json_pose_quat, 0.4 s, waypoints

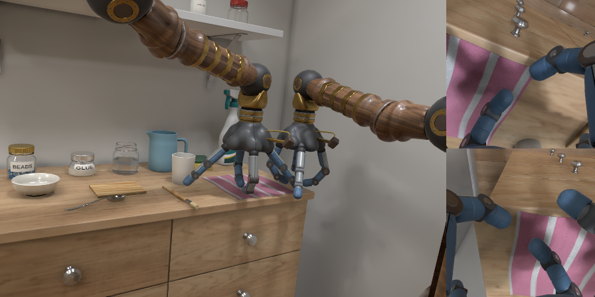R 557 -283 23, 0 0 -100, 67 74 0, 36, tips 0 -28 163, 144 0 160, 0 28 162, -144 0 160. L 562 -102 23, 0 0 -100, -93 36 0, 35, tips 0 27 163, 146 0 157, 0 -27 163, -146 0 157. Camera -154 444 295, 82 -54 -18, -54 -84 9
{"right": {"position": [0.557, -0.283, 0.023], "rotation": [0.003, 0.359, 0.933, -0.001], "gripper": 0.036, "thumb": [0.000, -0.028, 0.163], "index": [0.144, 0.000, 0.160], "middle": [0.000, 0.028, 0.162], "ring": [-0.144, 0.000, 0.160]}, "left": {"position": [0.562, -0.102, 0.023], "rotation": [0.002, -0.566, 0.824, 0.001], "gripper": 0.035, "thumb": [0.000, 0.027, 0.163], "index": [0.146, 0.000, 0.157], "middle": [0.000, -0.027, 0.163], "ring": [-0.146, 0.000, 0.157]}}

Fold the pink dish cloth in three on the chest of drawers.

{"right": {"position": [0.557, -0.280, 0.001], "rotation": [0.001, 0.359, 0.933, 0.003], "gripper": 0.037, "index": [0.147, 0.000, 0.157], "middle": [0.000, 0.028, 0.163], "ring": [-0.147, 0.000, 0.157]}, "left": {"position": [0.562, -0.100, 0.001], "rotation": [-0.001, -0.559, 0.829, 0.001], "thumb": [0.000, 0.028, 0.163], "index": [0.147, 0.000, 0.157], "middle": [0.000, -0.028, 0.163], "ring": [-0.147, 0.000, 0.157]}}
